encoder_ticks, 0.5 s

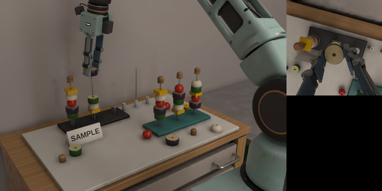R joints 0 44 8 60 -1 66 -27, 694 79 211, 15 10 -98, 55 -83 0, 39. Torso joints 435. Base. Camera -242 476 517, 78 -50 -37, -54 -84 0
2043,2553,2145,2731,2033,2803,1740,39,435,0,0,2048

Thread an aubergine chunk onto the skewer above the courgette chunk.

2034,2572,2139,2695,2025,2838,1746,53,435,0,0,2048
